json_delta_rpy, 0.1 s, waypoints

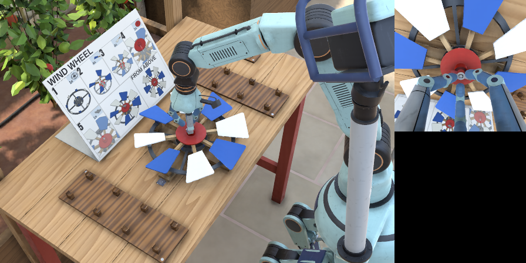R 450 147 106, 1 1 -100, 28 96 1, 18, tips 0 -15 145, 20 8 146, -13 7 144. Base. Camera -113 916 1157, 37 -54 -75, -84 -55 -2

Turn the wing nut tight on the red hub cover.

{"arm": {"position": {"x": -0.6, "y": -2.8, "z": -2.0}, "rotation": {"roll": 0.0, "pitch": 0.0, "yaw": -14.0}, "grip": 0.03, "thumb": {"thumb_x": 0.0, "thumb_y": 0.3, "thumb_z": 0.1}, "index": {"index_x": -6.9, "index_y": -1.2, "index_z": -2.1}, "middle": {"middle_x": -1.0, "middle_y": 1.0, "middle_z": 1.0}}, "base": {"forward": 0.0, "left": 0.2, "turn_left": 0.0}}
